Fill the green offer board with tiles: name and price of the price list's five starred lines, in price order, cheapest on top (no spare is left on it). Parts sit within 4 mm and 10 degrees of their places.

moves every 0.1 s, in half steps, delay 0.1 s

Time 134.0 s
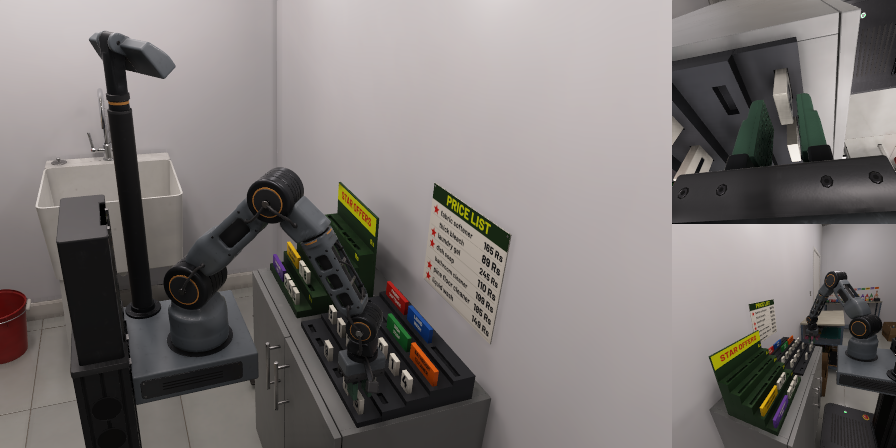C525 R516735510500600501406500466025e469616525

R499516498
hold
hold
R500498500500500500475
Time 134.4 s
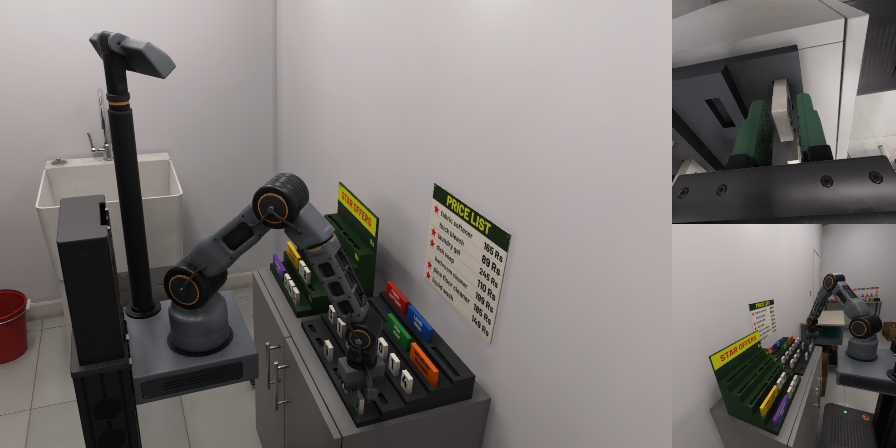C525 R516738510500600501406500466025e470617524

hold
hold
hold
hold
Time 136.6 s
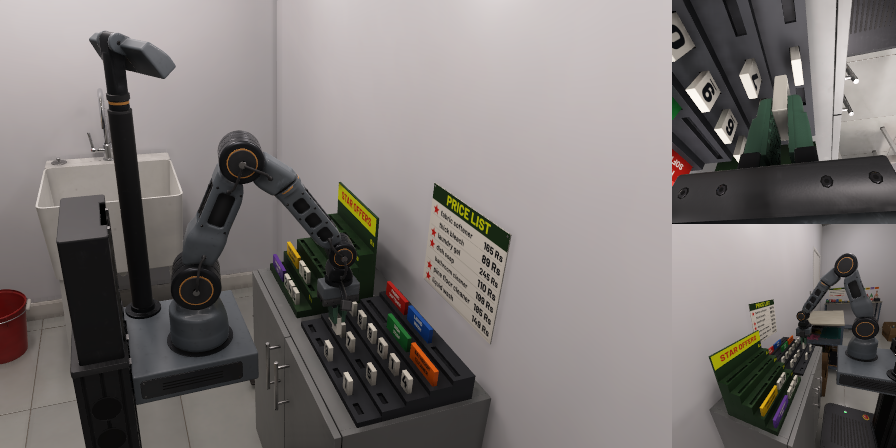C525 R502714564500600500406500466011e445602549

R475498605
R475498605
R475496605
R475496605
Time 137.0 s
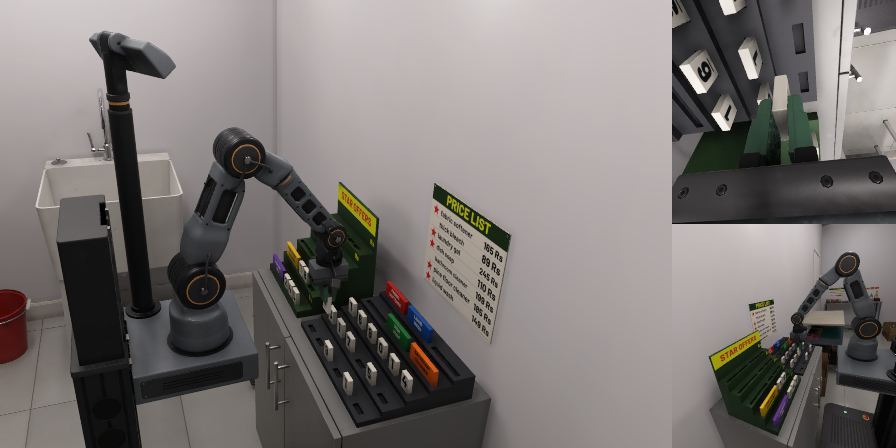C525 R496713587500600500406500466011e444603557

R476498606
R476502606
R475508605
R475520599
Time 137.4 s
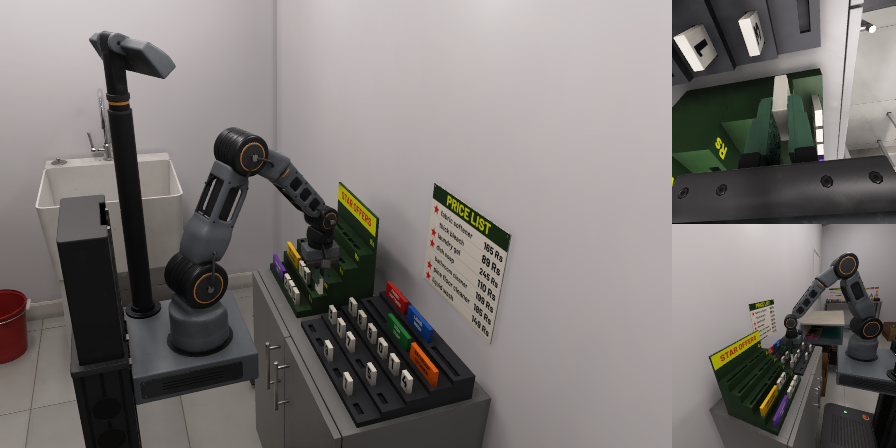C525 R490713609500600500406500466011e445606567

R479532591
R486538560
R495536528
R499522508
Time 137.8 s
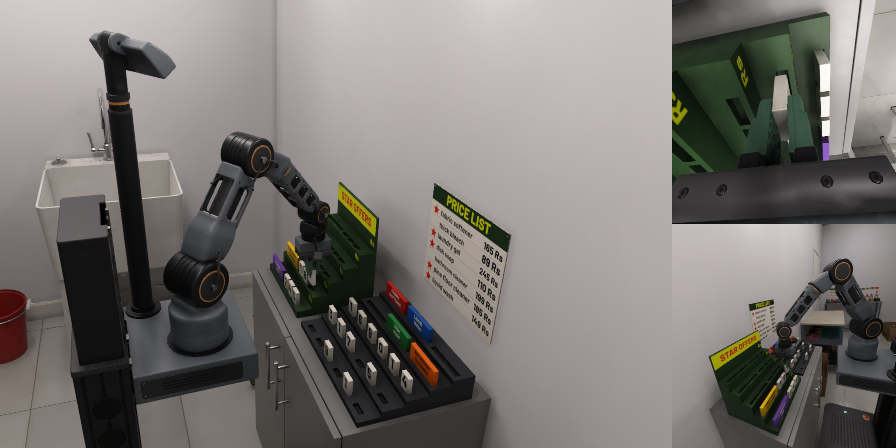C525 R486719625500600501406500466011e447611576

hold
R500502500
hold
hold
R499504498
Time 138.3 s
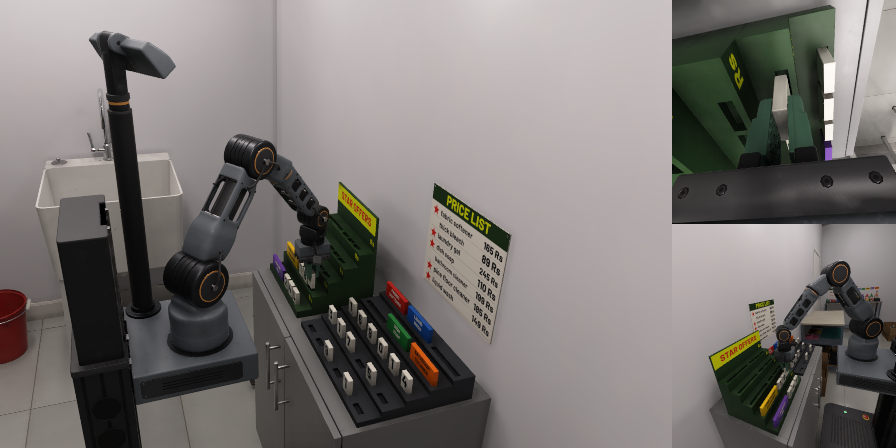C525 R486721626500600501406500466011e448612577

R500508497
R502512499
R500512500
R500510500
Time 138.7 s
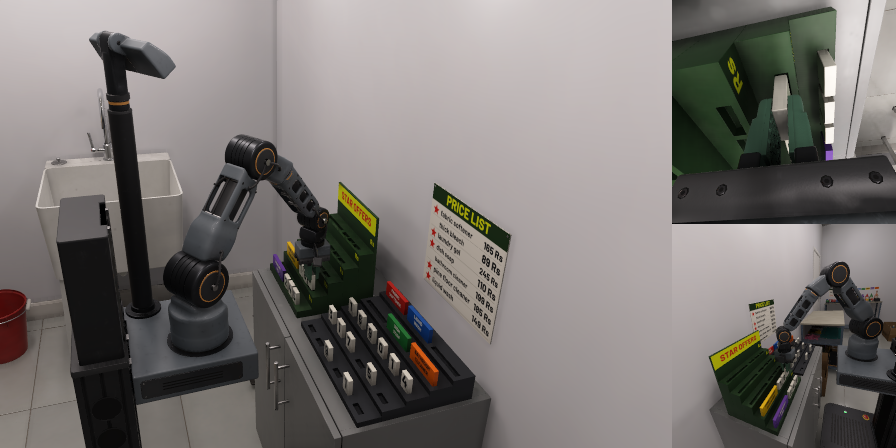C525 R486723626500600501406500466011e448613578

R500510500
R500512500
R500512500
hold
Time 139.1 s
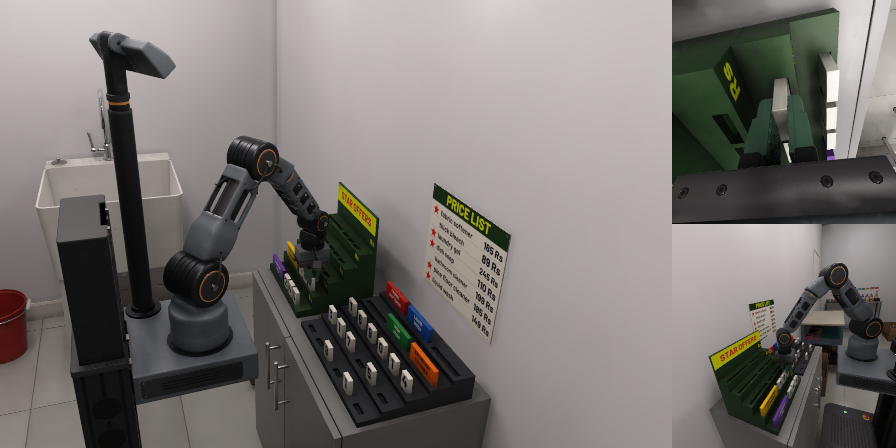C525 R486726626500600501406500466011e449614579

hold
R500502500500500500514
hold
hold
hold
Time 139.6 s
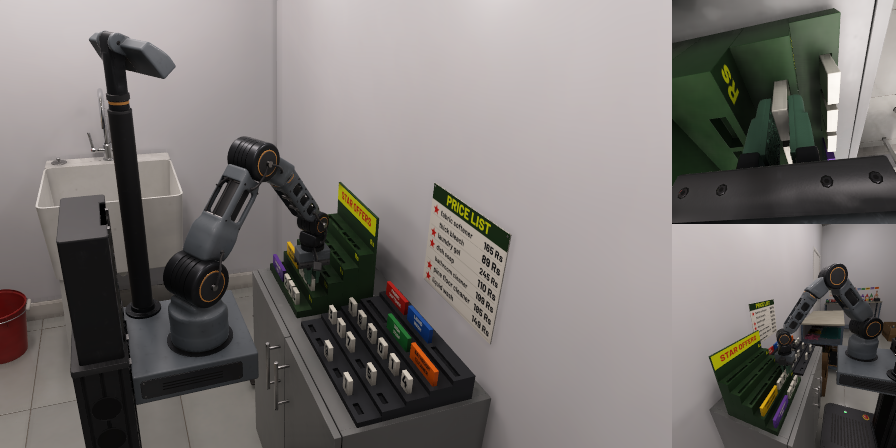C525 R486726626500600501406500466022e449614579

hold
hold
R500496500
R500480500
R503462497
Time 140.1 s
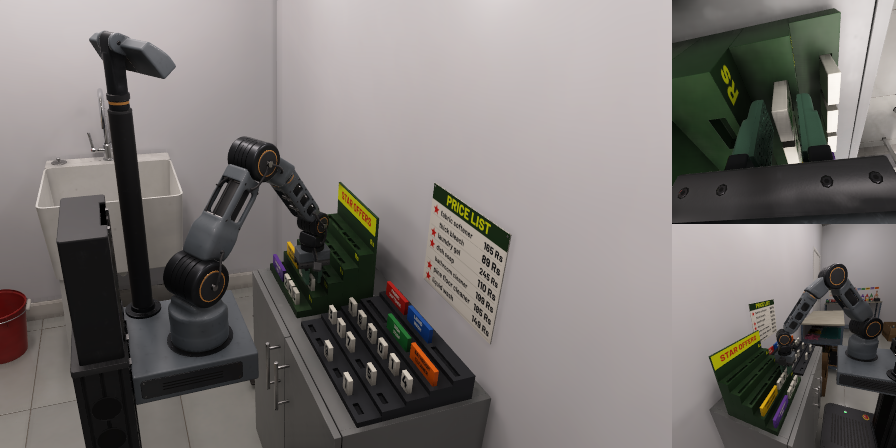C525 R486726626500600501406500466025e449613578

R516442491
R534430484
R557442474
R580460464
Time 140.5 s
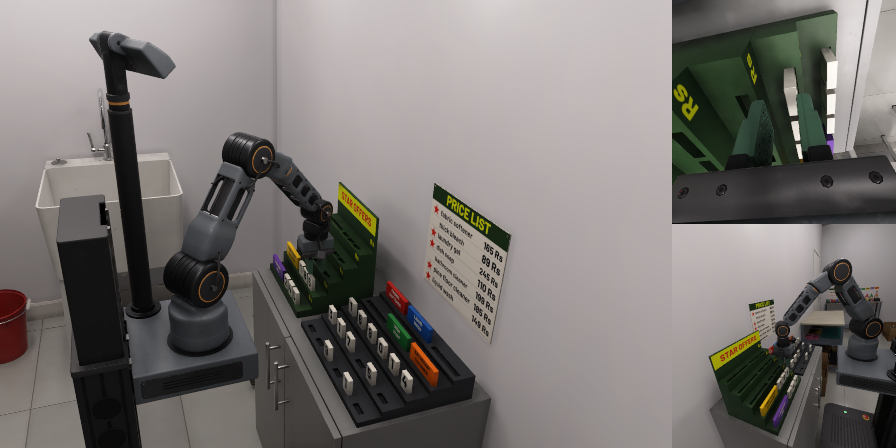C525 R491713623500600501406501466025e448609572

R593480458
R595492456
R596496458
R596496458
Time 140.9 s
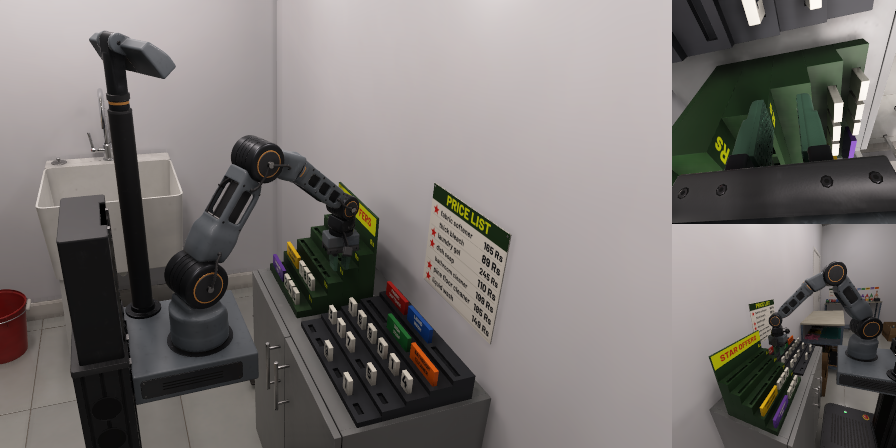C525 R511709614500600501406500466025e457612569

R596496458
R595498456
R595500456
R595504456
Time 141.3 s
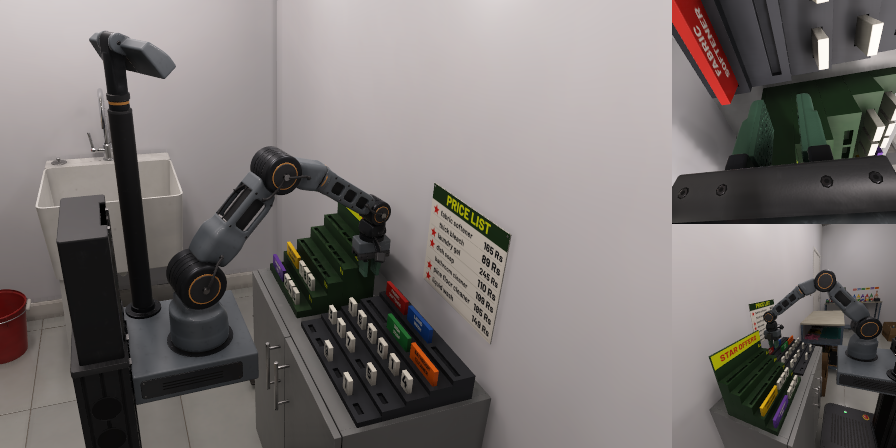C525 R535708604500600501406500466025e468620567

R588520460
R574536466
R545542482
R516538494
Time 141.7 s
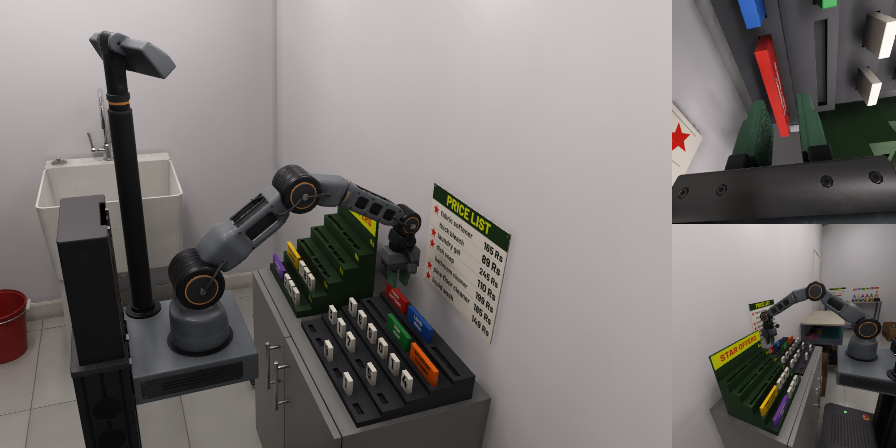C525 R550713597499600501406500466025e479631566

R503522500
R500508500
hold
hold
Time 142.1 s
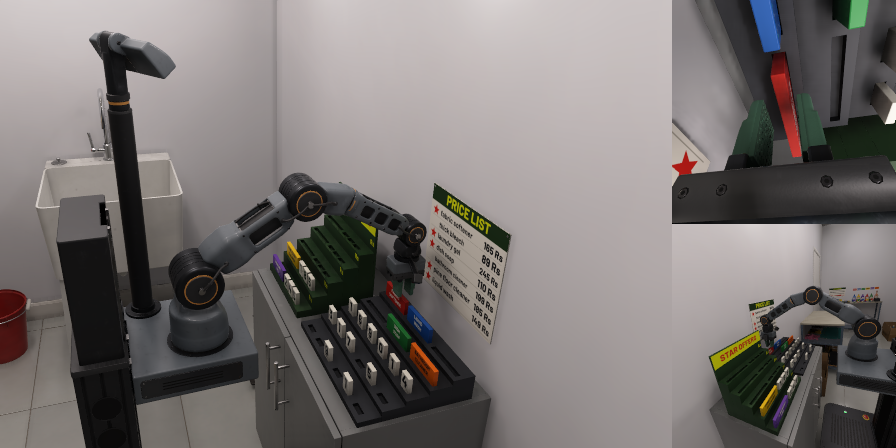C525 R551717597500600501406500466025e479632566

hold
hold
R500514500
R500526500
R500530500
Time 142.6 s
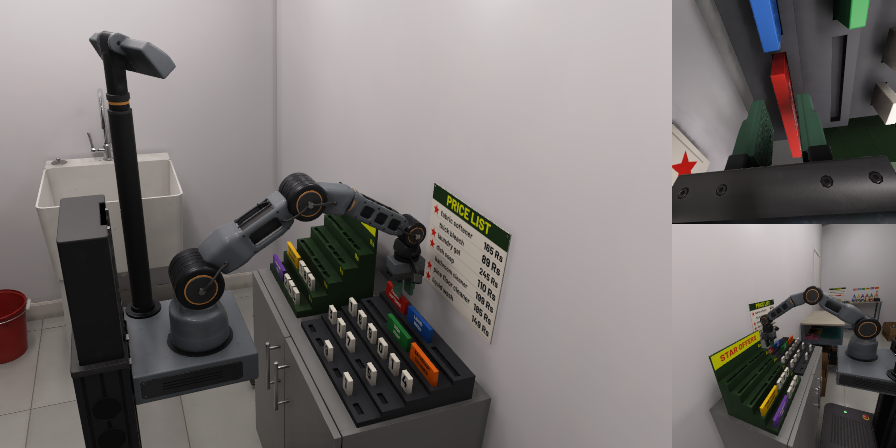C525 R551720597500600501406500466025e480633567

R500526500
R500516500
hold
hold
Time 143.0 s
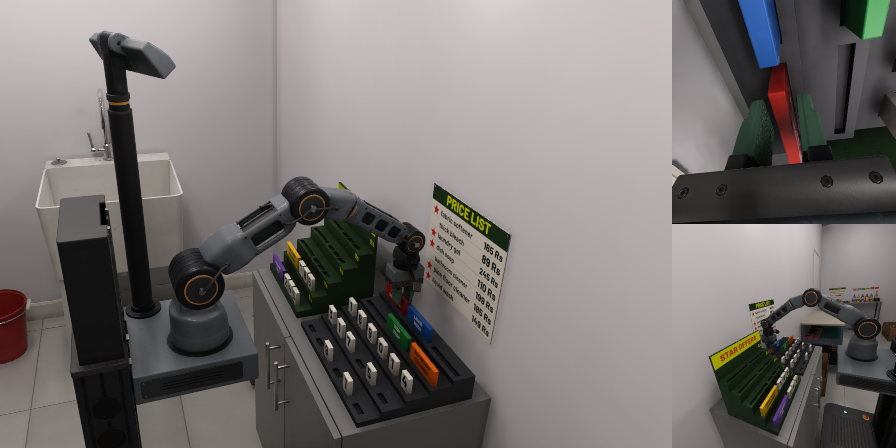C525 R551724597500600501406500466025e481635567

R499500498500500500475
hold
hold
hold
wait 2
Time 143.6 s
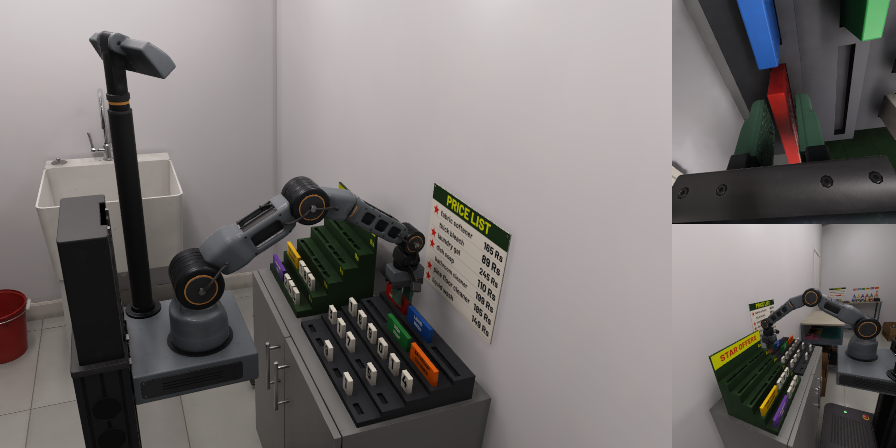C525 R551724597500600501406500466012e481635567

hold
hold
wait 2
R500480500
R498458501
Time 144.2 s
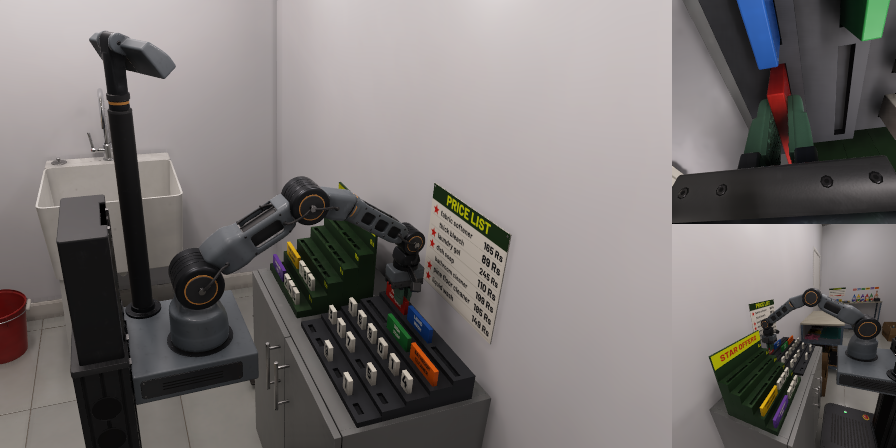C525 R551724597500600501406500466011e481634567

R494434502
R488418505
R475408511
R462408517
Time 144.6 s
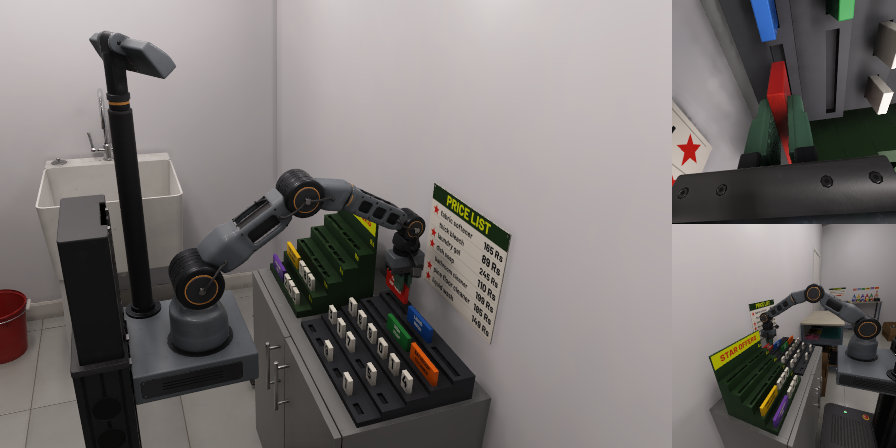C525 R548705598500600501406501466011e475626565

R444416528
R430432532
R417448539
R409462542
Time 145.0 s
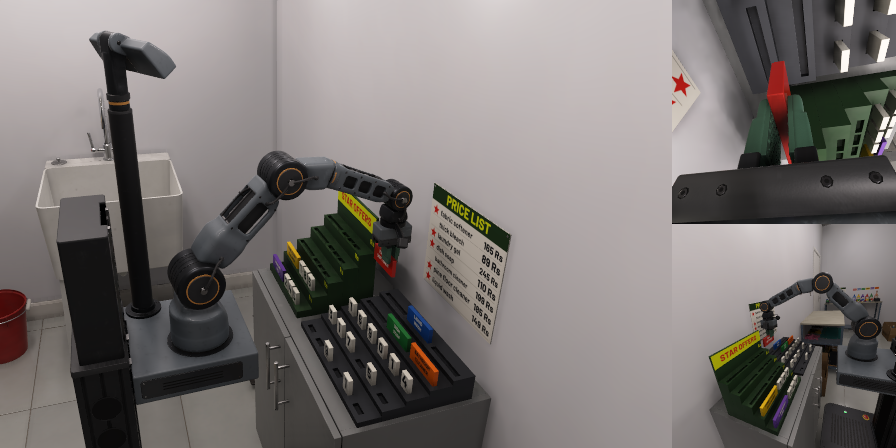C525 R536691604501600501406501466011e462614565

R408476547
R406486548
R407494552
R410498558
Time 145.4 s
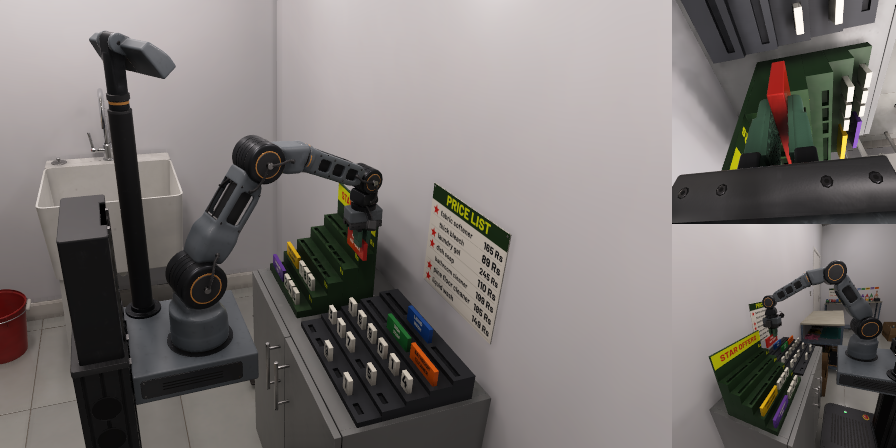C525 R513686615501600501406501466011e450607565

R416504566
R423510573
R433516581
R443522587
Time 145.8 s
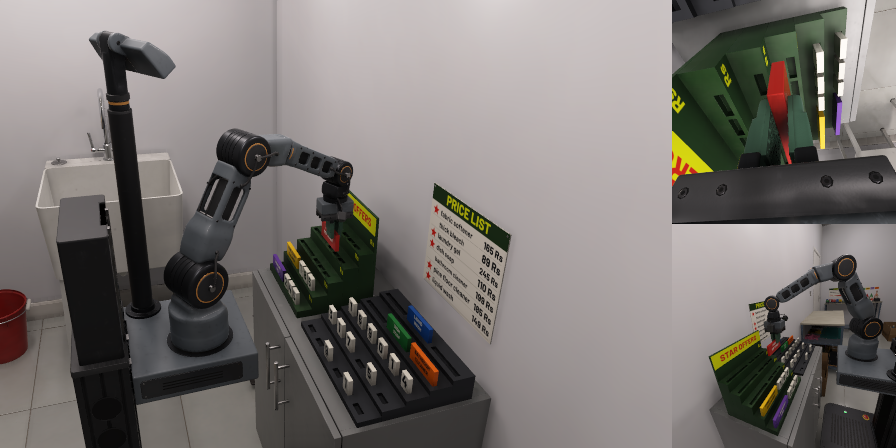C525 R495688631500600501406501466011e444607570

R459530592
R470538596
R475544596
R480550592
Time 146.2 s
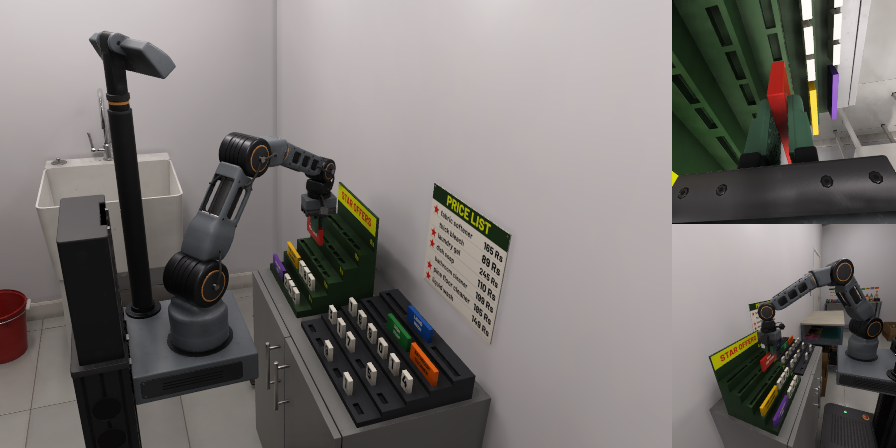C525 R488695649500600500406500466011e445615583

R484558581
R487564570
R493558543
R499546520
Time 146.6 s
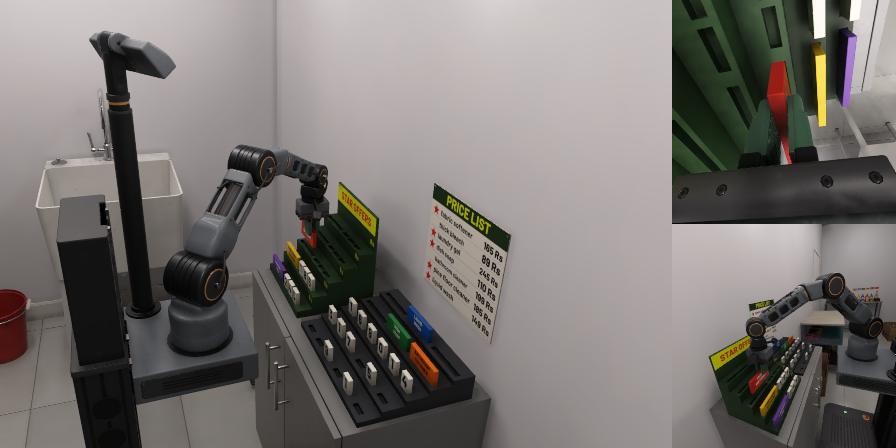C525 R484707665500600500406500466011e447627595

R501524504
hold
hold
hold
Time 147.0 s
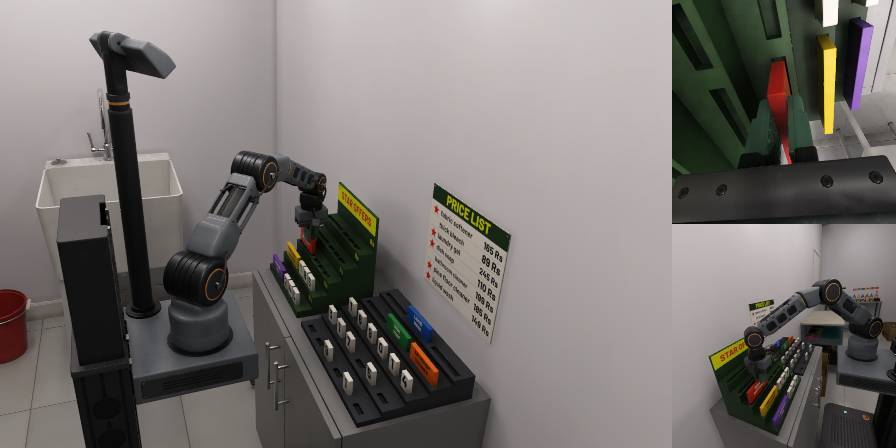C525 R484712667500600501406500466011e448628596

R502502499
R502504499
R500508500
R500510500
R500510500
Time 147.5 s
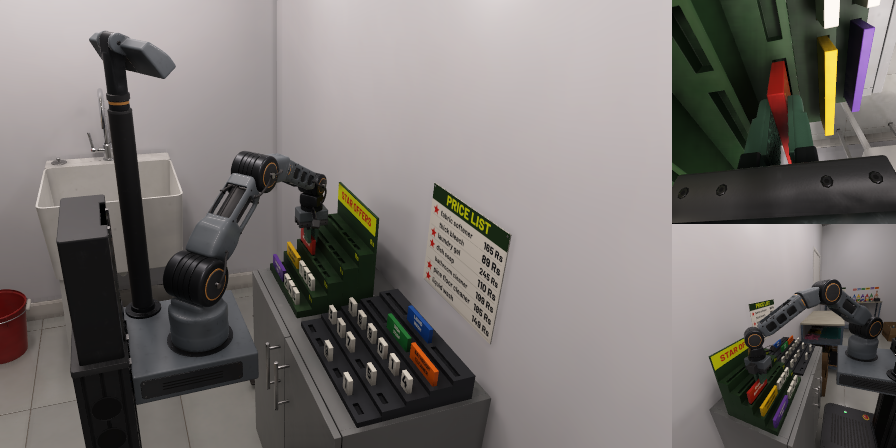C525 R484713667500600501406500466011e448629597

R500510500
R500512500
R500512500
R500510500
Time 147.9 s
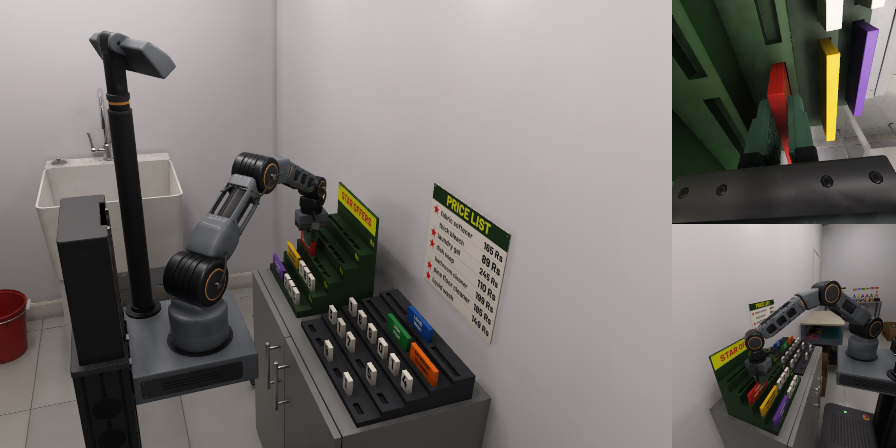C525 R484716667500600501406500466011e448630597

hold
hold
R500502500500500500514
hold
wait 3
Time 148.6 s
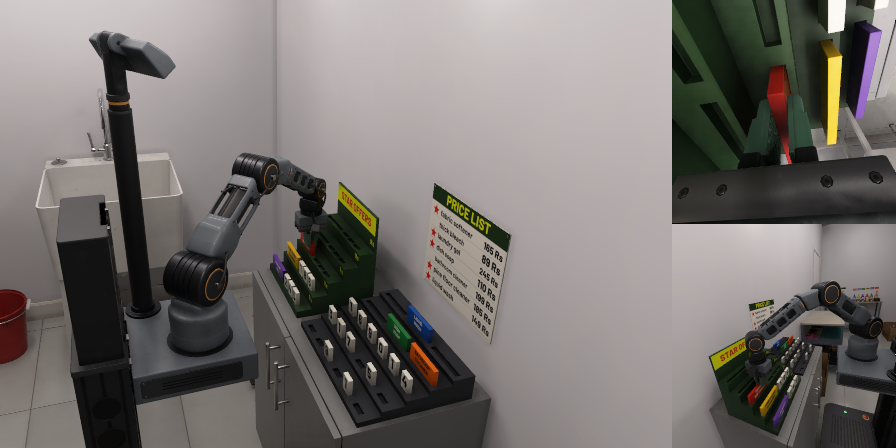C525 R484716667500600501406500466013e448630598

hold
hold
hold
R502488499
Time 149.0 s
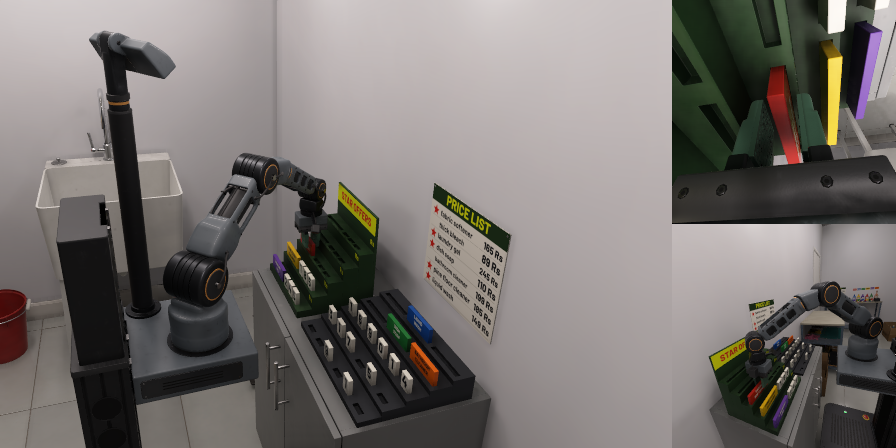C525 R484717667500600501406500466025e448630598

R502468499
R504456483
R510454454
R519466425
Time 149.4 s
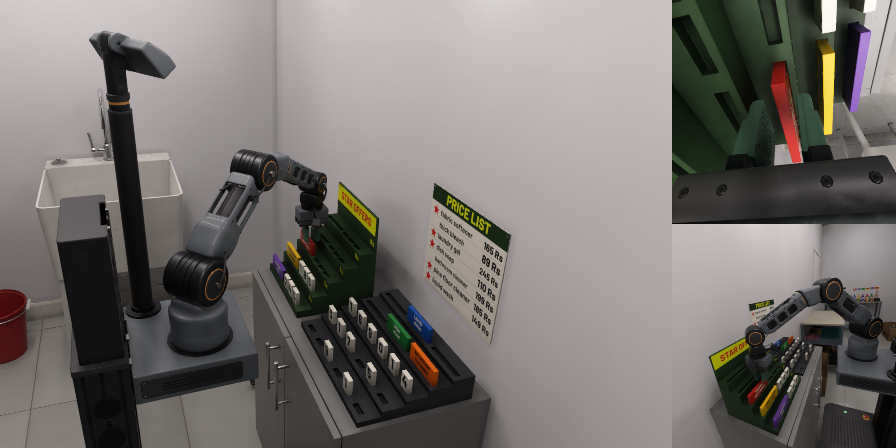C525 R485707660500600501406501466025e447624593

R526486405
R526504397
R528512393
R528514395
